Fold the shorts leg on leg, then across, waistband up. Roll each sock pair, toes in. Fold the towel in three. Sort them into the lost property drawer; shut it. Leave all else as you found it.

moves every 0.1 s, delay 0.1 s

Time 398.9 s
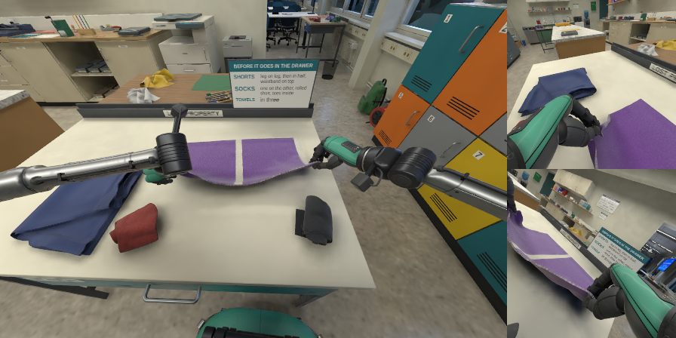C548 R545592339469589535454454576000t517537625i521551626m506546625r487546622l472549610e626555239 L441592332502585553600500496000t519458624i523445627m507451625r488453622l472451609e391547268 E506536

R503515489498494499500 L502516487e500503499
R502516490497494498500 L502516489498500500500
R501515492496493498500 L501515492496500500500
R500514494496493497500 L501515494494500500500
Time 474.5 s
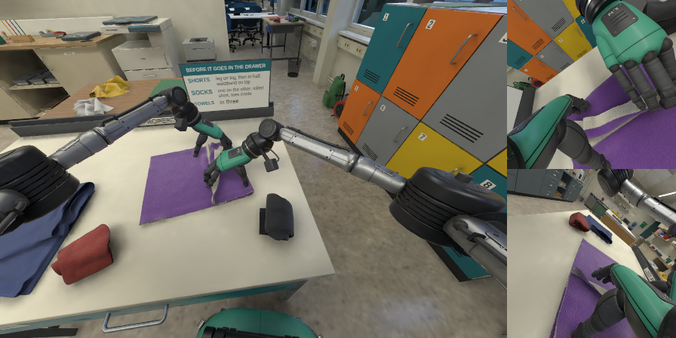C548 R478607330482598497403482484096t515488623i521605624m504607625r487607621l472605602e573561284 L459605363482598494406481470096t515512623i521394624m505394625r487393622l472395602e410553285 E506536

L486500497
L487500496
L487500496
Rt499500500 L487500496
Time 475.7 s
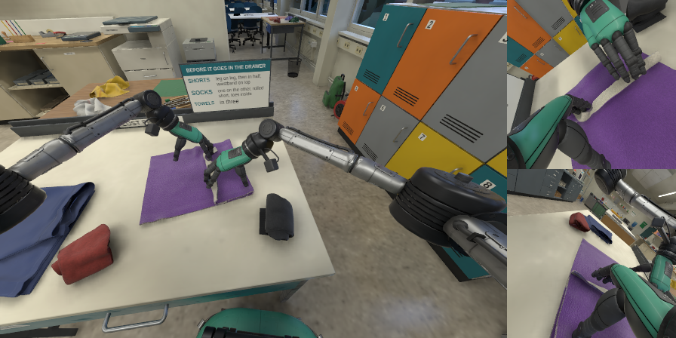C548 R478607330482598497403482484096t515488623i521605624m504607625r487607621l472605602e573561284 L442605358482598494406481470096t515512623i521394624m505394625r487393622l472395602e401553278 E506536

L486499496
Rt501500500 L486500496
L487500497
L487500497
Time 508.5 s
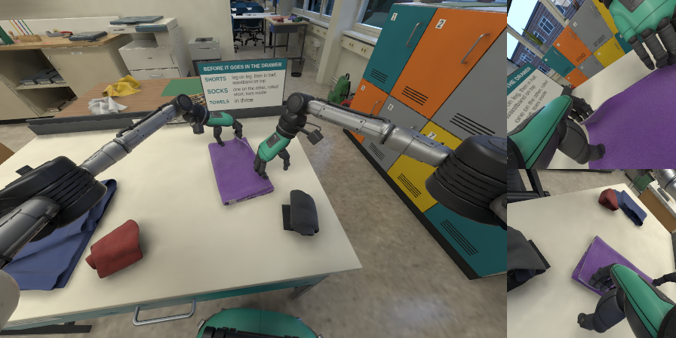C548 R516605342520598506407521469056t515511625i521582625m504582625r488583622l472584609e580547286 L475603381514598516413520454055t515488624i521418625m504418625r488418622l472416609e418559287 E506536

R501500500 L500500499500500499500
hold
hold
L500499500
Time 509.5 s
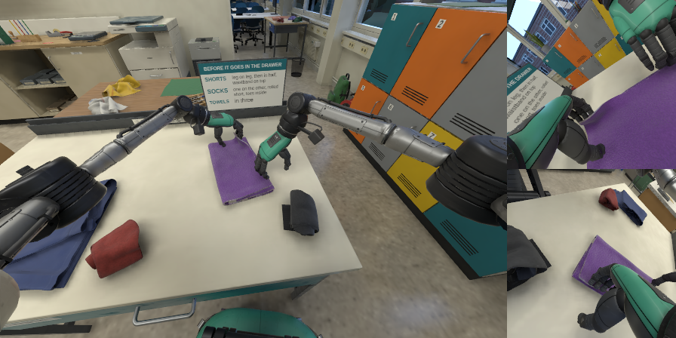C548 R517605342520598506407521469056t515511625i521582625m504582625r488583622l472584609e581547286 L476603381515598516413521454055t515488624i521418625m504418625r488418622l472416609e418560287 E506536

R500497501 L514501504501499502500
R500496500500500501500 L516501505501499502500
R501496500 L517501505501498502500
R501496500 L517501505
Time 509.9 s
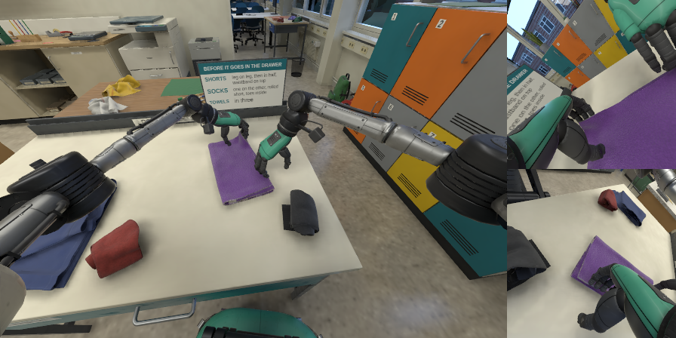C548 R517603342520598506407521469056t515511625i521582625m504582625r488583622l472584609e581547286 L483604384512598517414519453055t515488624i521418625m504418625r488418622l472416609e423558290 E506536

R501495500500501501500 L517500505501498502500
R501494499499502502500 L517500505501498502500
R502493498499503502500 L518500506501498503500
R502492497499504503500 L519501506501498503500
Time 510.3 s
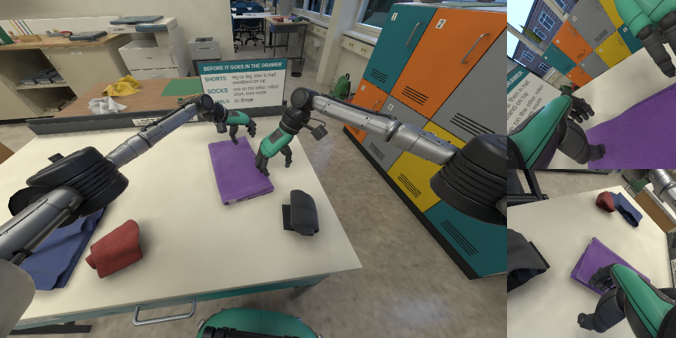C548 R517601342518598505406519471056t515511625i521582625m504582625r488583622l472584609e582547285 L490604386508598518414516451055t515488624i521418625m504418625r488418622l472416609e430557292 E506536

R503490497499505503500 L518500506501498502500
R504490497499505504500e512495496 L515499504501498502500
R504489496500506504500 L510498502500497502500
R504488496500507504500 L507496500499497501500
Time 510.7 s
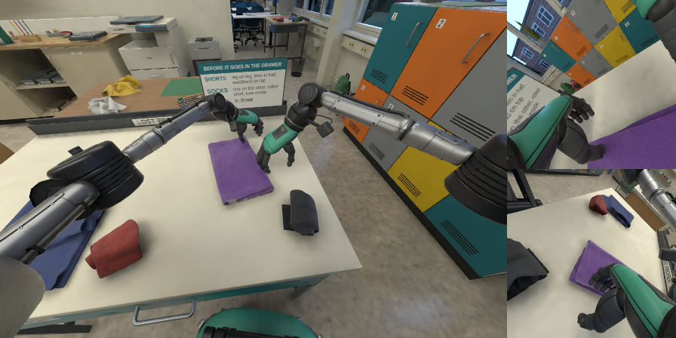C548 R518597341513599503403513478056t515511625i521582625m504582625r488583622l472584609e587545283 L496604388505598519416514448055t515488624i521418625m504418625r488418622l472416609e436556294 E506536

R504487495499508505500 L505490498498496501500
R505487495499508505500 L504486495498496501500
R505488494499507505500 L503483494498497500500
R504489494499506504500 L502484494498497500500
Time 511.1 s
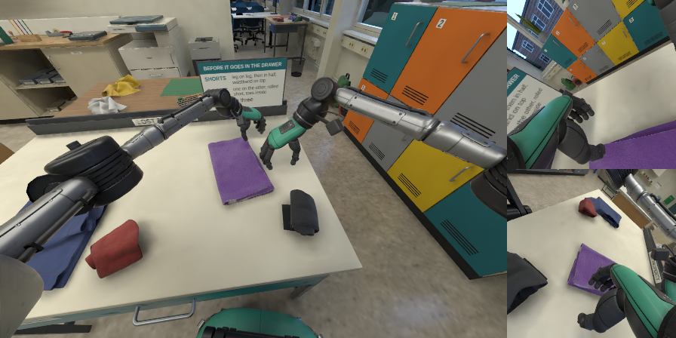C548 R520592339506600501401506489056t515511625i521582625m504582625r488583622l472584609e594545280 L497600387503599516418512443055t515488624i521418625m504418625r488418622l472416609e435554294 E506536

R503492495499505503500 L502485495
R502494497500504502500 L501490495499498501500
L500495497499499500500
L500498499
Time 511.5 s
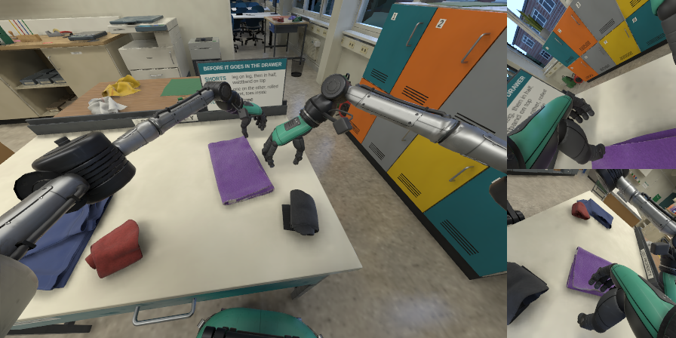C548 R521589337503600500400503494056t515511625i521582625m504582625r488583622l472584609e597545278 L498595385502599515420510441055t515488624i521418625m504418625r488418622l472416609e433552294 E506536

R500499500
hold
Lt500496500i500503500m500503500r500503500l501503500
R502499499500502500500 L499498499501499500500t500494500m500501500
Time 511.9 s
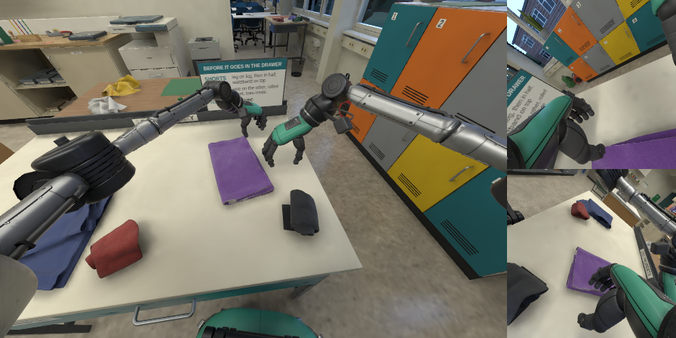C548 R521589337503600500400503494056t515511625i521582625m504582625r488583622l472584609e597545278 L498595385502599514420510441055t515488624i521418625m504418625r488418622l472416609e433552294 E506536

R504498499500504500500 L498497499501498499500t501483498i500508500m500504500r500503500
R506496499500507501500 L495495498501497498500t500497500i500502500m500501500e488497498
R508494500501509502500 L494494497502496497500t500504500m500502500
R511493500501512502500 L492492496502495496500
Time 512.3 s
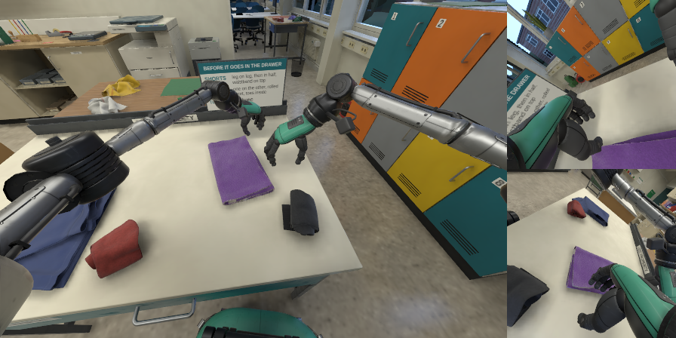C548 R523588337502600500400502501056t515511625i521582625m504582625r488583622l472584609e599544277 L497594385503599516422513439041t515478624i521423625m504421625r488421622l473419609e430551294 E506536

R511493499500514502500 L491492495502494496500
R512493498500514502500 L490492494503493496500
R512493498501514502500 L490493493503493496500
R512493498501514502500 L489493493502494496500
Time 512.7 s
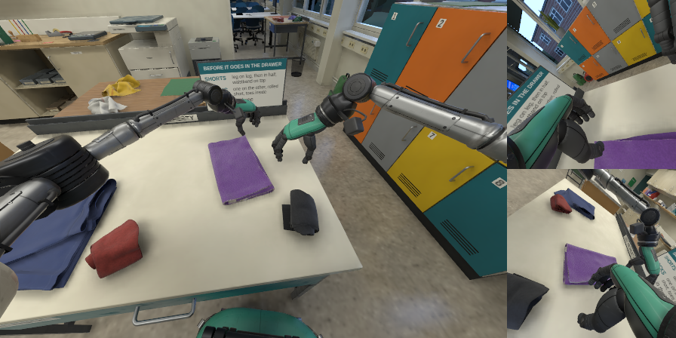C548 R528585337499600501403499523056t515511625i521582625m504582625r488583622l472584609e607543271 L493590382508597521430521432047t515484624i521422625m504422625r488421622l473419609e420552290 E506536

R512493499501514501500e514492487 L489493493502494496500
R513493499501514501500 L489494493502494496500
R513494498500514502500 L489494492503494496500
R513495498500514502500 L488494492503494496500
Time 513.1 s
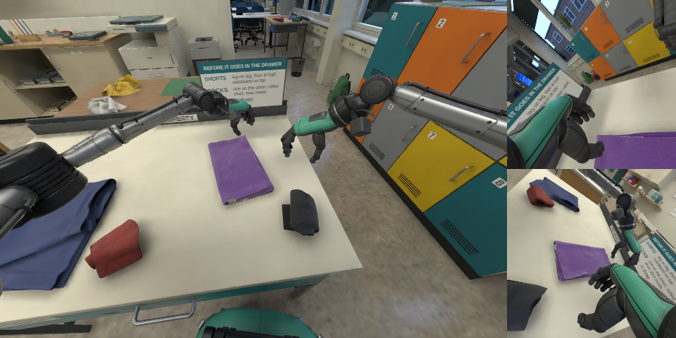C548 R533582337497600502410496542056t515511625i521582625m504582625r488583622l472584609e613541265 L488587380511596526438527427047t515484624i521422625m504422625r488421622l473419609e412552286 E506536

R513495498501514502500 L488495491502493496500
R513495498501514502500 L488496491502493496500
R513496498501514502500 L488497491503494496500
R513497498501514501500 L487498491504494496500
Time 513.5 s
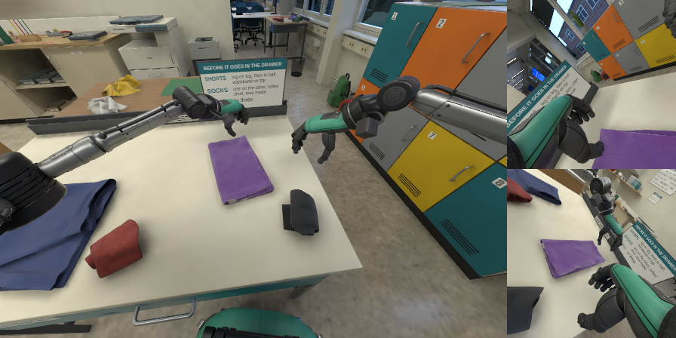C548 R538581336494600504420493560056t515511625i521582625m504582625r488583622l472584609e618540259 L483586376514594531447534422047t515484624i521422625m504422625r488421622l473419609e405554281 E506536

R513497498501514501500 L487498490505493497500
R513496498501514500500 L487498489505493497500
R513496497501514500500 L486499489505493497500
R512497497502514500500 L486499488506493497500e485503484
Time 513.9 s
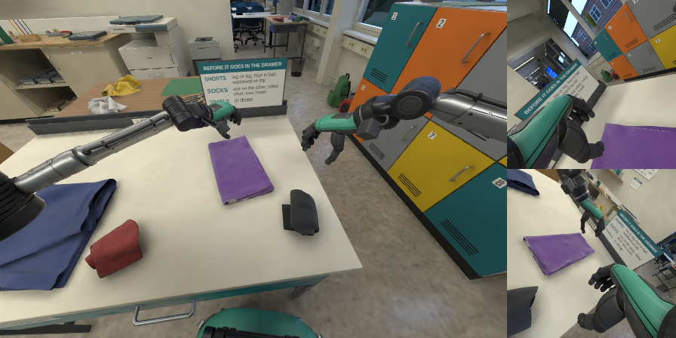C548 R544579336495600507434491575056t515511625i521582625m504582625r488583622l472584609e622539254 L478585372514591540456542420047t515484624i521422625m504422625r488421622l473419609e399556275 E506536

R513497497502514501500 L486499487506493497500
R513497497501514501500 L486498487506493497500
R514497497501514500500 L485499487506492497500
R513497498502514500500 L484499486506492497500
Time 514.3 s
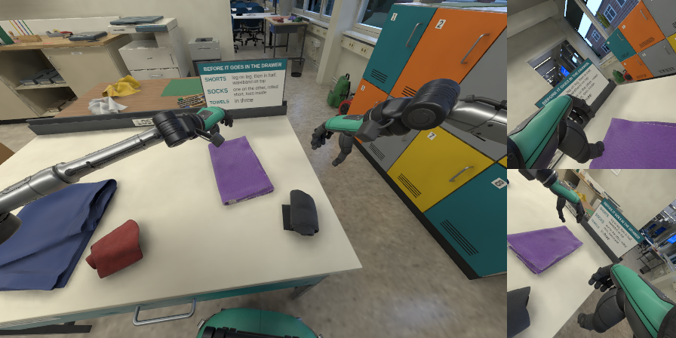C548 R550579335495599510451489586056t515511625i521582625m504582625r488583622l472584609e624538249 L472584367513586549467551421047t515484624i521422625m504422625r488421622l473419609e393558268 E506536

R513497497502514500500 L484500485505493497500
R514498497501514500500 L484500485505493497500
R514498497501514500500 L484499484506493498500
R514498497501514500500 L483500484506492498500
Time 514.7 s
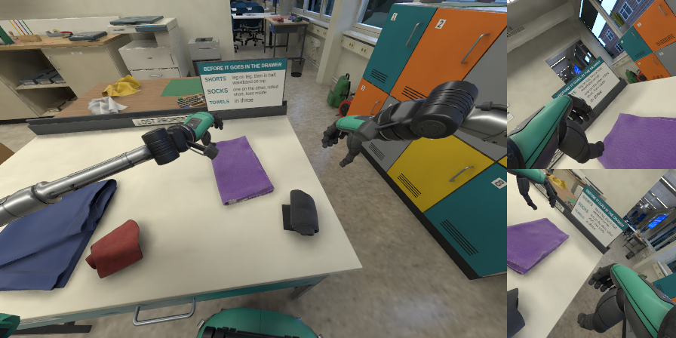C548 R555578334497599513469487594056t515511625i521582625m504582625r488583622l472584609e626538246 L465584361511581558477559422047t515484624i521422625m504422625r488421622l473419609e388560259 E506536

R513498496502514500500 L482500483506492497500
R513499496502514500500 L482500483506492497500
R513499496501514500500e502496495 L482500483506493497500
R512499497501513501500 L484500484505494498500
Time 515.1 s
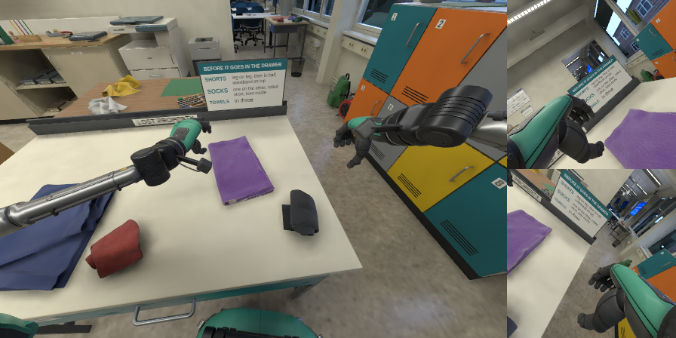C548 R561577333499599516489484598056t515511625i521582625m504582625r488583622l472584609e627538243 L458583354508575566488566426047t515484624i521422625m504422625r488421622l473419609e384558251 E506536

R511499498501511500500 L486501486504494498500
R509500497501509500500 L490501489503495498500
R506500498500506500500 L492501493503497499500
R503500499500503500500 L496500497
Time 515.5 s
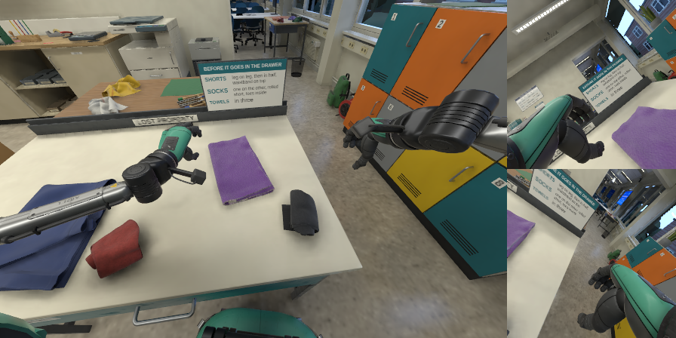C548 R565577332500598517501483598056t515511625i521582625m504582625r488583622l472584609e628537242 L454583350505571570495570429047t515484624i521422625m504422625r488421622l473419609e382557247 E506536

L498500499
hold
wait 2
B496499501
B488497504
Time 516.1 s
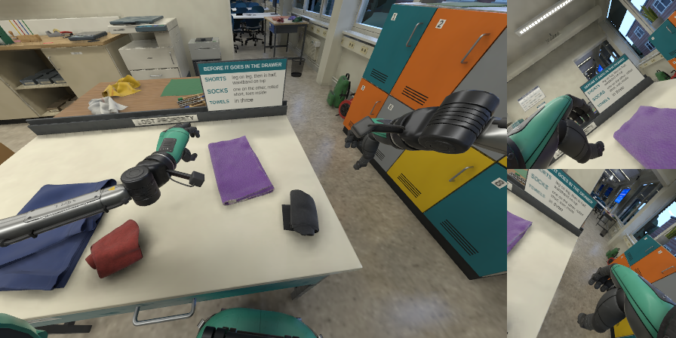C548 R565577332501599517503483599056t515511625i521582625m504582625r488583622l472584609e628537241 L453583349505571571495571430047t515484624i521422625m504422625r488421622l473419609e381556246 E506536

B478494507
B469491509
L501497496 B461489512
B454487514
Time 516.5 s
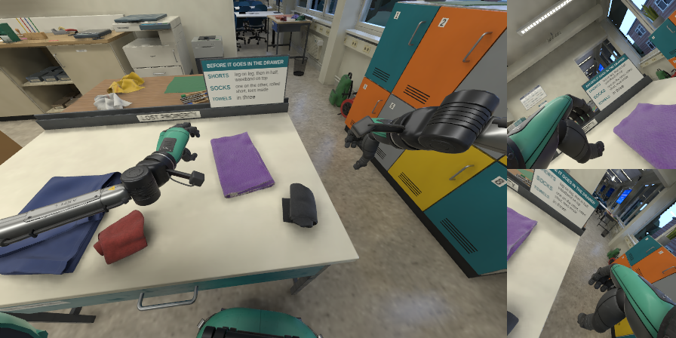C548 R565577332501599517503483599056t515511625i521582625m504582625r488583622l472584609e628537241 L453584349505571571495571429047t515484624i521422625m504422625r488421622l473419609e382556246 E506536

B448485516
R500499499 B442483518
B437481520
B433480521
